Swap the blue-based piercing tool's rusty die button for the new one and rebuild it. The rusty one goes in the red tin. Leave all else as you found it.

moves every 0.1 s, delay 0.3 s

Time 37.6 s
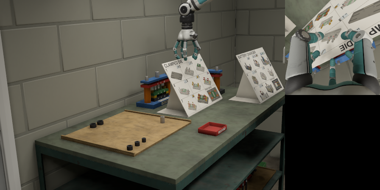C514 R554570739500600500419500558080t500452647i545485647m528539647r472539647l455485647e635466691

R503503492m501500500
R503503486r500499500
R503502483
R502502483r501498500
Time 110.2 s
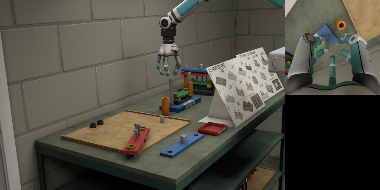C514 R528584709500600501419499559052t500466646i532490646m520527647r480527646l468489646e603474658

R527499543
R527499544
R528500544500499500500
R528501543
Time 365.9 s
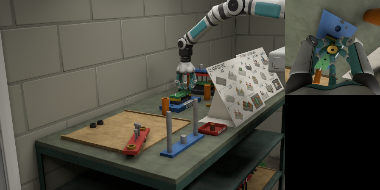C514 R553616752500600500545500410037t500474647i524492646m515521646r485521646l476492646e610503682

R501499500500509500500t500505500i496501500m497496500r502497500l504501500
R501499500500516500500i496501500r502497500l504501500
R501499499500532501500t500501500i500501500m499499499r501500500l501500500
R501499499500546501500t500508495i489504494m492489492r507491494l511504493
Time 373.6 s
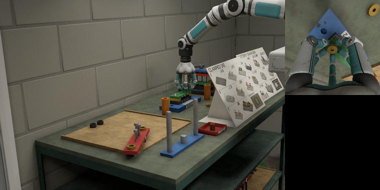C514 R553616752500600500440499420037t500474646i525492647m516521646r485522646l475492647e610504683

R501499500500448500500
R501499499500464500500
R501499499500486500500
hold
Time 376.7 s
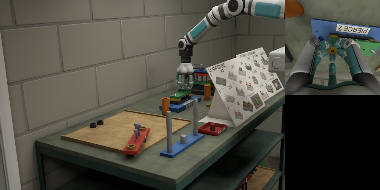C514 R553616752499600500400499494020t500482645i518494646m511514645r489514645l482496645e610504683

R501498500500551501500
R501498500500551501500
R501498500500551500500
R500498499500551500500
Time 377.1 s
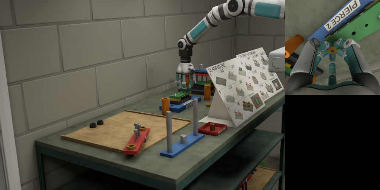C514 R553616752500600501424500565020t500482645i518494646m511514645r489514645l482495645e610504683

R500498499500551500500
R501498500500551501500i472510479m482480482l530504479
R501498500501551501500
R501498500500551500500
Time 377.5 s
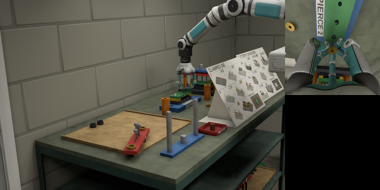C514 R553616752500600501491499600020t500482645i518494646m511514645r489514645l482495645e610504683

R501498500500552500500
R501498499500553500500
R501498499500553500500
R501498499500553501500
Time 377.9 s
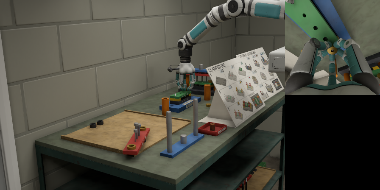C514 R553617752501600500563499578020t500482645i518494646m511514645r489514645l482495645e610505683

R501498499501554501500
R501498500500554500500
R501498500500553500500
R501498499500547500500
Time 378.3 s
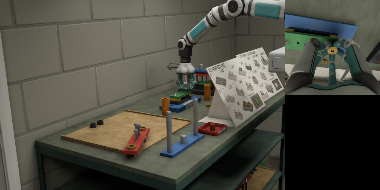C514 R553617752500600500600500509020t500482645i518494646m511514645r489514645l483495645e610505683

R500498499500527500500
Ri471510479m483479482r518480482
hold
hold
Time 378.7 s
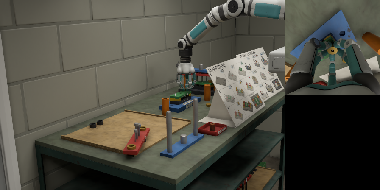C514 R553617752500600500581500441020t500482645i518494646m511514645r489514645l483495645e610505683

R501498500500498500500t500512493i480507488m488486490r512486490l521503488
R501498500500496500500t500503499i495502498m497496498r503497498l505501498
R501498499500495500500t500499500i501500500m501500500r500501500l499500500
R501498499500495500500
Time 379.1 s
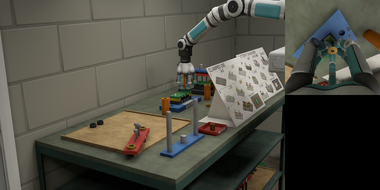C514 R553617752500600500579499439020t500482645i518494646m511514645r489514645l483495645e610505683

R501499499500491500500t500499499i500500499m500500499r500500499l500500499
R501499499500483500500i500500499m500500499r500500499l500500499
R501499499500468500500t500497499i502499499m502502499r499502499l497499499
R501499499500455500500t500497500i503498500r499503500l497499500
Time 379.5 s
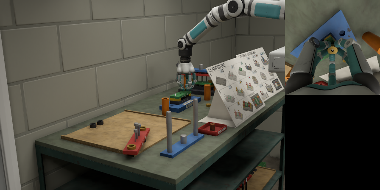C514 R553616752501600499584499446025t500480645i520494646m512516646r487516646l480494646e610505683

R501499499500448500500t500497500i502499500
R501499500500447500500t500500501r500501500
R501499500500447500500t500499501i502499501m501502501r500501501l498499501
R501499499500447500500t500498502r499502501l497499501
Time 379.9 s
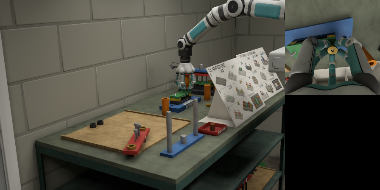C514 R553616752501600500600499496030t500477644i522493646m513518645r486518645l478494645e610505683

R501499499500446500500t500497501i502499501m501502502
R501499499500446500500i502500500m501502501
R502499499500448500500r499501501l499499500
R502499499500449500500i501500500
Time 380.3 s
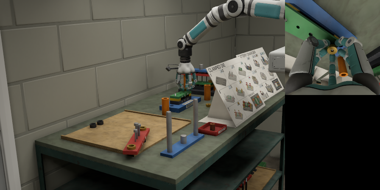C514 R553616752501600501572499569033t500476646i524492646m514520645r485520646l476493646e610505683

R501499499500449500500
R501499500500449500500
R501499500500449500500
R501499499500450500500
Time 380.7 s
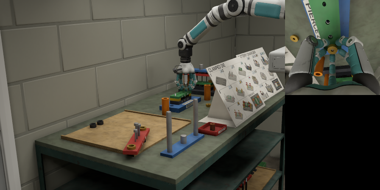C514 R553616752500600501502499600036t500474646i525492646m515521646r484521647l475492646e610504683

R501499499500450500500
R501498499500449500500
R501499500500449500500
R501499500501449500500
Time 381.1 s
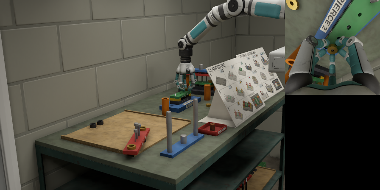C514 R553616752500600501432499573037t500474646i525492646m515521646r484521647l475492646e610504683

R501499499501449500500
R501498499500449500500
R501499499500450499500
R501499500500450500500
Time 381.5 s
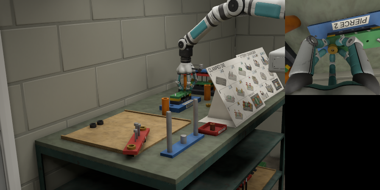C514 R553616752499600501400499505037t500474646i525492646m515521646r484521647l475492646e610504683

R501499499500449500500
R501499499500449500500
R501499499501449500500
R501499500501448500500
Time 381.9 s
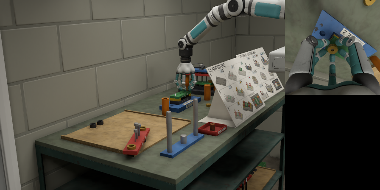C514 R553616752499600500424499435037t500474646i525492646m515521646r484521647l475492646e610504683

R501499499500447500500
R501499499500447500500
R501499499500453500500
R501499499500473500500
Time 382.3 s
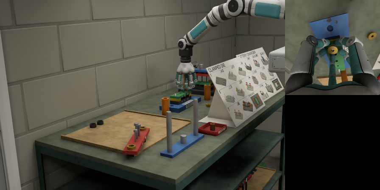C514 R553616752499600500492500400037t500474646i525492646m515521646r484521647l475492646e610504683

hold
hold
R501499500500502500500r501499499
R501499500500504500500t500503500i496501500m498497500r503496499l503501500
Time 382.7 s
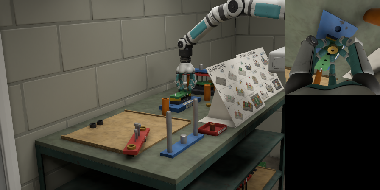C514 R553616752500600499545500410037t500474646i525492646m515521646r484521647l475492646e610505683

R501499500500505500500t500504500r503496500l504501500
R501498499501506500500t500504500i495501500m498496500r503497500l504501500
R501498499501509500500t500504500i495501500m497496500r503497500l504501500
R501499499500516500500t500504500i496501500m497496500r503497500l504502500
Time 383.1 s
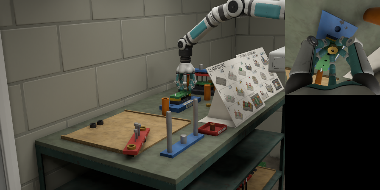C514 R553616752500600499541499409033t500475646i524492647m514520646r486519646l476492646e610505683

R501499499499531500500t500501500i497501499m498498499r502497499l503501499
R501499499500546501500t500509495i486505492m492489492r509487492l513504492
R501499499500551501500t500517490i476510483m485480484r515479483l523507484
R501499500500551500500t500520487i471512478m483477479r518475478l527508480
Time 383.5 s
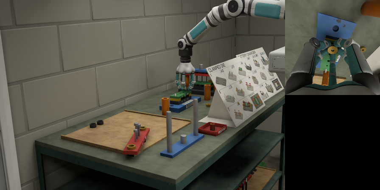C514 R553616752500600500522500402025t500480646i519493647m512516647r488517647l481494647e610504683

R501498500500551500500m483478481r517477480l526508482
R501497499500551500500i473512480l526506482
R501497499500551500500i474513480
R501497499500551500500
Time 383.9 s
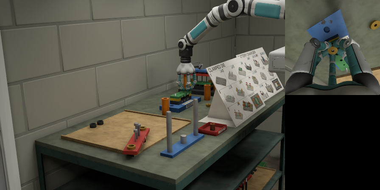C514 R553617752500600500449500414020t500482645i517492645m511514645r489514645l483495644e610504683

R501497499500551501500
R500498499500551501500
R500498499500551500500
R500497499500551500500
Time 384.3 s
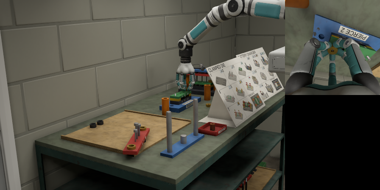C514 R553617752500600500403500474020t500482645i517492645m511515645r489514645l483495644e610504683

R500497499500551500500i474514480r518478480l526505483
R500498499500551501500
R500498500500551501500
R500497500500551500500
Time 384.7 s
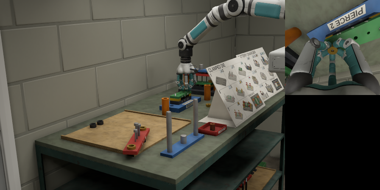C514 R553617752500600501413500549020t500482645i517492645m511515645r489514645l483495644e610504683

R500498500500551500500
R500498500500551501500
R500497500500551501500
R500498500500551500500
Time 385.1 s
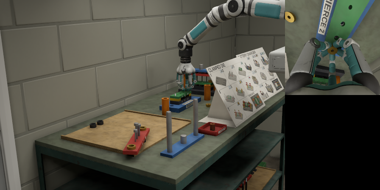C514 R553617752500600501471500596020t500482645i517493645m510515645r489514645l483495644e610504683

R500498500500551500500
R501498500501552500500i474514480m485478482r520478480l526505483
R501498500501553500500
R501498500500553501500
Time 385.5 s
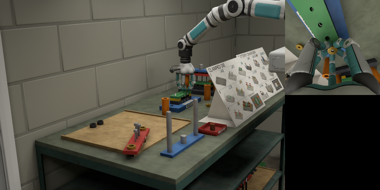C514 R553617752501600500546499589020t500482645i517493645m510515645r489514645l483495644e610505683

R501498500500553501500
R501498500500553500500
R501498500500554500500
R501498500500554501500
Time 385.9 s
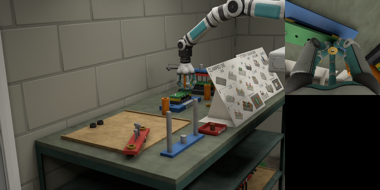C514 R553617752500600500595500530020t500482645i517493645m511515645r489514645l483495644e610505683

R501498500500548501500t500518489i474515480l526504484
R501498500500529500500
hold
hold
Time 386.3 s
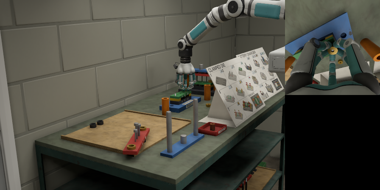C514 R553617752500600499588500452020t500482645i517493645m511515645r489515645l483495644e610505683

Rt500517489i474513480r519479480l524504484
R501498499501498500500t500508495i487507492m492489493r510489492l513502493
R501498499501496500500t500499500i500500501m500499500r500499500l501500500
R501498500500496500500i501500500m501500500r500501500l499500500
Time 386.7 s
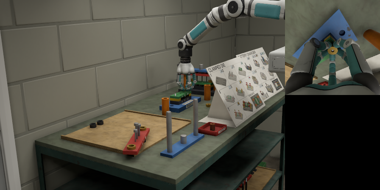C514 R553617752500600499579499439020t500482645i517493645m511515645r489515645l483495645e610505683

R501498500500495500500
R501499499500490500500t500500499i500500499m500500499r501500499l500500499
R501499499500483500500t500499499i501500499m501500499r500500499l499500499
R501499499500470500500t500496500i503499499m502502499r499502499l497499499
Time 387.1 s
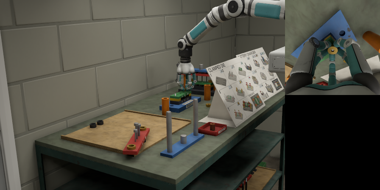C514 R553617752500600500582500443025t500481645i519493646m512517646r487516646l481494646e610505683

R501499499500458500500i503499500
R501499499500452500500r500502499l498499500
R501499499500450500500i502500501r499502501l499499501
R501499499500450500500t500499501i502500501m501502501r499502501l498499502
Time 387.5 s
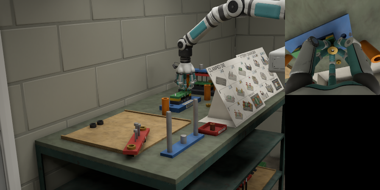C514 R553617752500600500597500475029t500478645i520492645m513518645r486517646l479494644e610505683

R501499499500450500500t500498501i503500501r499502501l497499502
R502499499500450500500t500498501
R502499500500451500500t500498501m501501501
R501499500500451500500m501501501r499501500
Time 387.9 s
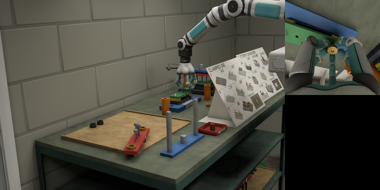C514 R553617752500600500588500547033t500476645i523492646m514519645r485520646l477493646e610505683

R501499499501450500500
R501499499501450500500
R501499499500450500500
R501499499500450499500
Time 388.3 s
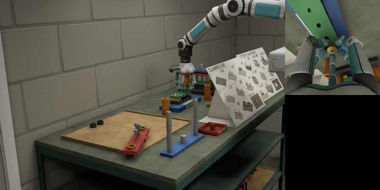C514 R553617752500600501532499595036t500474646i525492646m515521646r485521646l476492646e610505683

R501499500500451499500
R501499500500451500500
R501499499500450500500
R501498499500450500500
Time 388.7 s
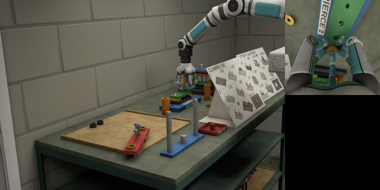C514 R553617752500600501459499591036t500474646i525492646m515521646r484521646l475492646e610504683

R501499499500454500500
R501499500500471500500
hold
hold
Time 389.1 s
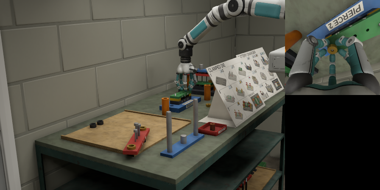C514 R553617752500600501408499539036t500474646i525492646m515521646r484521646l475492646e610504683

R501499499
Rt500502500i499501500m499499500r501500500l501500500
R501499499500502500500t500505500i496502500m497496500r502497500l505501500
R501499499500504500500
R501499499500504500500t500505500i496501500m497496500r502497500l505502500
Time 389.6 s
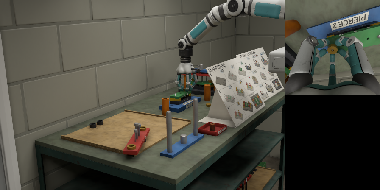C514 R553617752500600500403499523036t500474647i525492646m515521646r484521646l475492646e610504683

R501499500500505500500t500504500i495501500m497496500r503497500l504502500
R501499500500510500500t500500499i496501500r503497500
R501499499501516501500t500499500m500500499r502497500
R501499499501529501500t500511494i487505492m491488492r507489493l514504492
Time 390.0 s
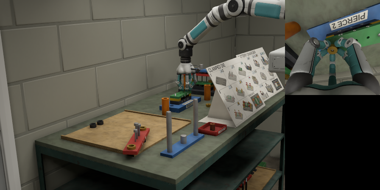C514 R553617752500600500404500528027t500479647i521493646m512517647r487518646l480493647e610504683

R501499499500542500500t500520490i476508484m485479484r514481485l525507484
R501499499499548500500t500522487i473510480m483476481r516477481l529508479
R501498500500549501500t500523486i471511478m482475478r516475479l531508477
R501498500500549501500t500525484i469512475m480472475r517472476l534509474
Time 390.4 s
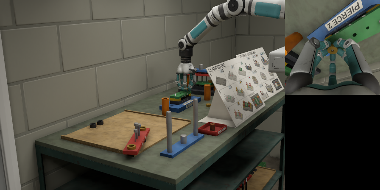C514 R553617752499600501419499559022t500481646i518493646m511515646r489516646l482495646e610503683

R501498500500549500500t500526483i468513473m479472473r517471474l535509472
R501498500500549500500
R501498499500549500500i468514474r516471475l535508472
R501498499500549501500
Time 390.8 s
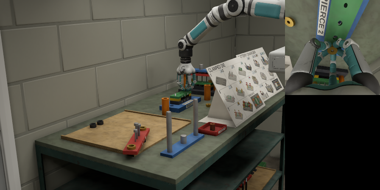C514 R553617752500600501480499598020t500482646i516493645m510514645r491516645l483496646e610504683

R501498499500549501500
R501498500500549500500
R501498500500549500500
R501498499501544500500
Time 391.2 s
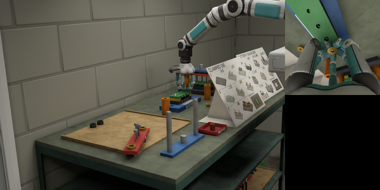C514 R553617752500600500551499586020t500482646i516493645m510514645r491516645l483496646e610505683

R501498499501539500500i469515474r515470475
R501498499500534500500
R501498499500529501500
R501497499500524500500
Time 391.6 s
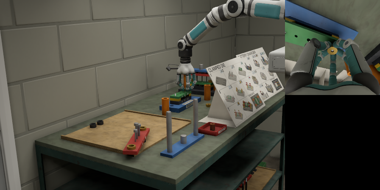C514 R553617752501600500594499534020t500482646i516493645m510514645r491516645l483496646e610505683

R501497499500519500500
R501498499500511500500
hold
hold
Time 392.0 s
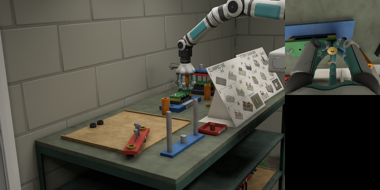C514 R553617752501600500600499493020t500482646i516493645m510514645r491516645l483496646e610505683

hold
Rt500526482i470515474m480471473r514469475
R500497499
R500496499
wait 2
Rt500514492i483509489m489484488r508483489l520505488
Rt500499500i499500500m500499500r500499500l501500500
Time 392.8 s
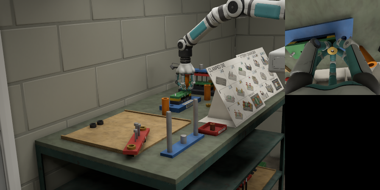C514 R553617752501600500599499487020t500482646i516494645m510514645r490516645l483496646e610505683

Ri501500500m501500500r499500500l499500500
R501497499
Rt500500499i500500499m500500499r500499499l500500499
Rt500499499i500500499r500500499
Rt500495500i504499499m502503499r498503499l496498499
Rt500494501i506499500m503505500r496504500l494497500
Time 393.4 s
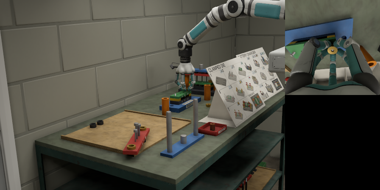C514 R553617752501600500599499487025t500480646i518493646m512517646r489518646l480495647e610505683

Ri506499501m504505501r495504501
Rm502503501r497501501l497498501
hold
hold
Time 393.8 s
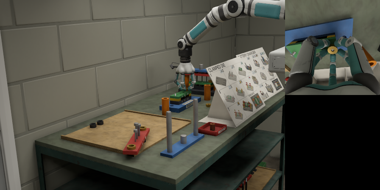C514 R553616752501600500599499487034t500475646i522492645m514520646r486521645l476494646e610505683

hold
hold
R501500499
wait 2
R501499500
hold
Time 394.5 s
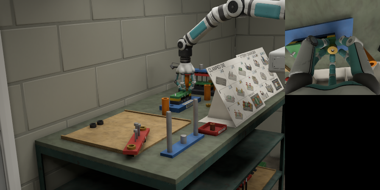C514 R553617752501600500599499487037t500474646i525492646m515522646r484521646l475492647e610505683

R501498499
R501491499
R502483499500498500500
R504476497500489500500
R507473494500478500500
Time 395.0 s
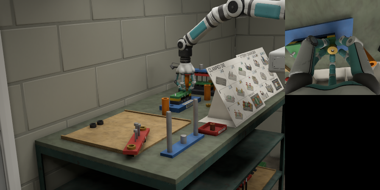C514 R553616752501600500599499487037t500474646i525492646m515522646r484521646l475492647e610505683

R514481486500466500500
R521493478500457500500
R524503476500452500500
R523508477500450500500
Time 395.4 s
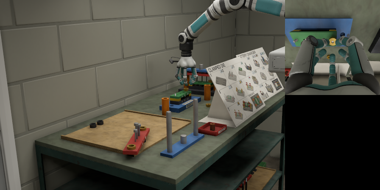C514 R555607750500600500599499510037t500474646i525492646m515522646r484521646l475492647e611496681

R522510478500449499500
R522509479500449499500
R522509479500449500500
R522511479499450500500
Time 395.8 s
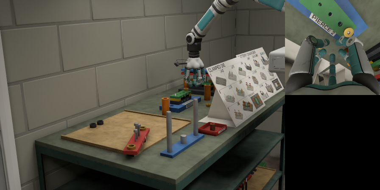C514 R565609740500600501567499574037t500474646i525492646m515522646r484521646l475492647e615483678

R521515479499451499500
R519519481500452499500
R514523486500458500500
R509526491500467500500
